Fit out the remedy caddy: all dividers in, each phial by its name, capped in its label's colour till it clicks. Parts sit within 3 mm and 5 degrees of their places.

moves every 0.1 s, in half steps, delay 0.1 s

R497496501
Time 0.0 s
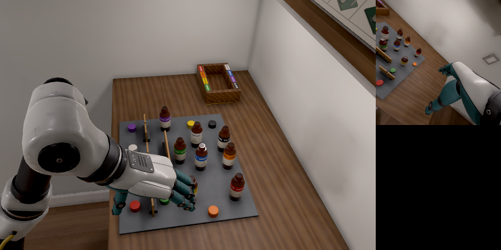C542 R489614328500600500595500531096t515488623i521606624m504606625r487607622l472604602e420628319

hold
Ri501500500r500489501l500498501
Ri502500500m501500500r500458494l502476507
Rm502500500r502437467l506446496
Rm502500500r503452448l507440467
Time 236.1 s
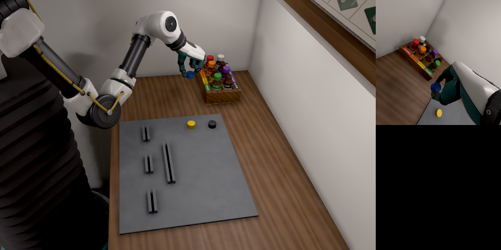C542 R510647483499600501592501539013t515526624i515562626m506545563r490543556l478542551e442637417

R572502586503472499500
R572502586503472499500
R572502588501472498500
R572502586501472498500
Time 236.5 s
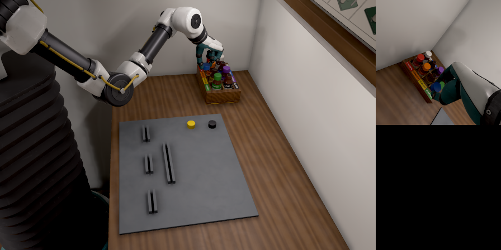C542 R524648500498600501583501556013t515526624i515562626m506545563r490543556l478542551e450629433

R567502582501472498500
R560500573503476499500
R543498553503482499500
R530498537501488498500
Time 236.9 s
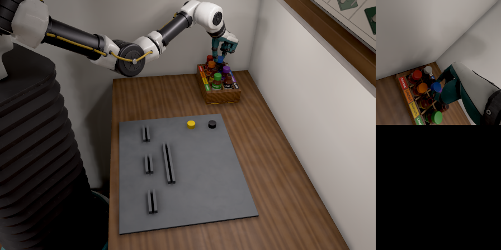C542 R537649516498600501572501570013t515526624i515562626m506545563r490543556l478542551e457615450

R513498517501492498500
R502496507
R496496499501500498500
hold
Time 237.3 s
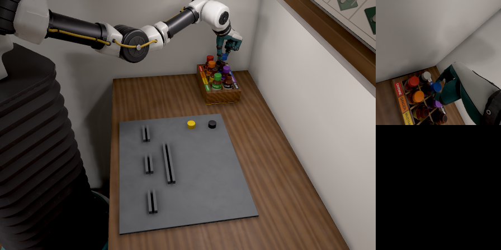C542 R540649519498600501568501573013t515526624i515562626m506545563r490543556l478542551e460606456

hold
R498510499
R500522500
R500524500
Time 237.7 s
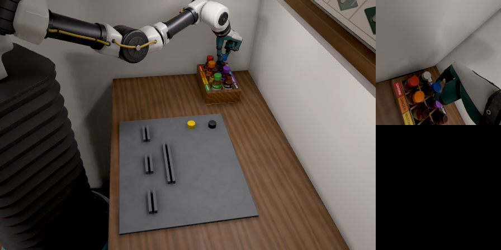C542 R541651519499600501569500573013t515526624i515562626m506545563r490543556l478542551e459607456

R498518499
R498514499
R496514499
R496512499
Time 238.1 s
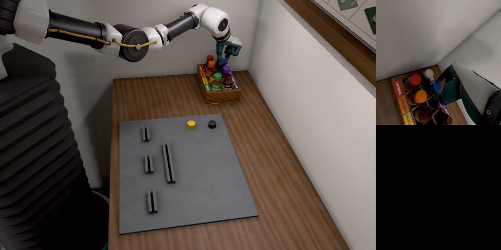C542 R541655520499600501569500573013t515525624i515562626m506545563r490543556l478542551e459606456

R496510499
R496506499
hold
hold
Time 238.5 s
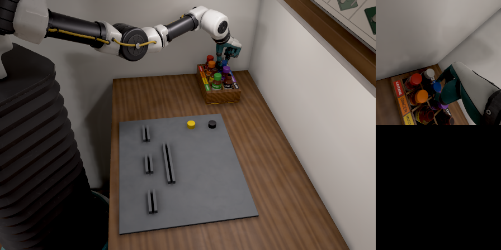C542 R541657520499600501569500573013t515525624i515562625m506545563r490543556l478542551e459606457

Rt502515496
hold
Rt501508498i501493498
R496502499t499500500i500501500
R496498499t500498500i500502500
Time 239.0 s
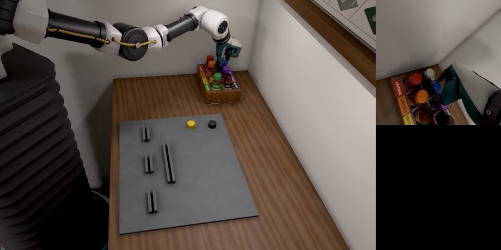C542 R541657520499600501569500573014t516525624i515562625m506545563r490543556l478542551e459605457

R496494499t500497500i500504500
R494482498499500497500t500494500i500510500m500500502r500499502l500499501
R495468496m500498506r501497503l501497503
R489464490499500497500t500498500i500505500m500500506r500498506l501498505
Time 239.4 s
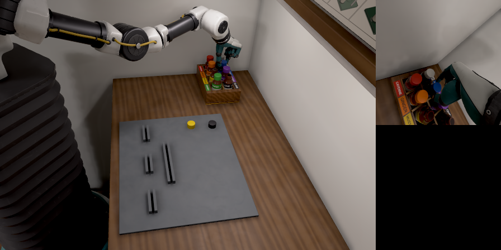C542 R541656520499600501569500573021t515521624i515567626m506545564r490542556l478541551e459606457

R479472476t500502500m500500506r500499504
R470486469t500503500m500500505r500500503l500500502
R471492473m500500502r500500502l500500502
R480498485m500500502r500500502
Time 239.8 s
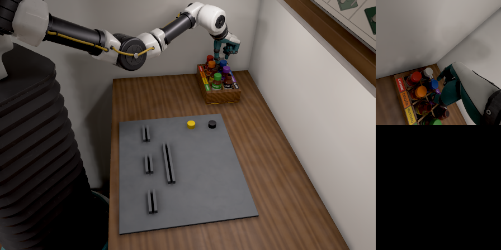C542 R538652516500600500569500573023t515520624i515573626m506544572r490540562l479539556e457613452

R489504494r500500502l501500502
R496510499497500501500r500500502
R497514501497500503500m500499501r500500502l500500502
R496520499
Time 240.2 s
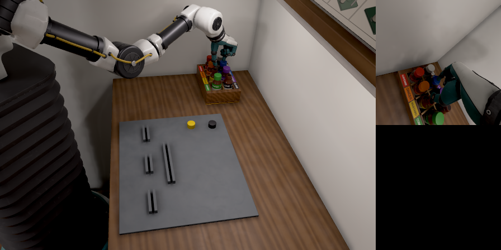C542 R536652514500600500569500573022t515521624i515572625m506544573r490540564l479539558e456616449

R496528499494500504500m500500501l500500501
R497534497492500506500
R494542498491500508500i499503501
R493544496
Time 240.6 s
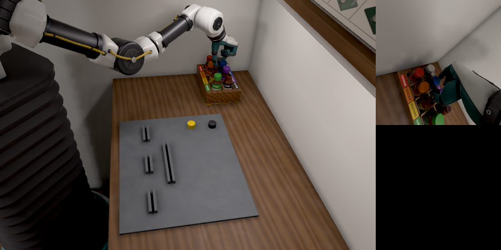C542 R537653515500600499569501572020t515521624i516569624m506544574r490540566l478539559e457613451

R491544495491500508500i499506502
R492544493i499508502
hold
Ri499509502
